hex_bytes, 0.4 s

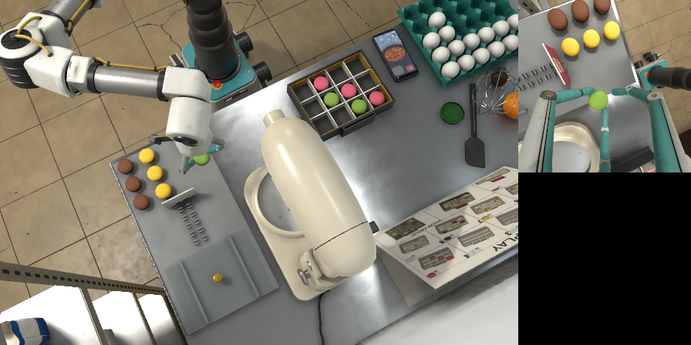R -191 1086 376, -10 98 14, 42 -8 90, 41, tips 0 -29 200, 19 12 198, -25 15 199. Base. Camera 1189, -3 96 28, 100 3 0

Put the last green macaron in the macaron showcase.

5C0BFC7DD86382B589D9E800800800800800800800800800800800800
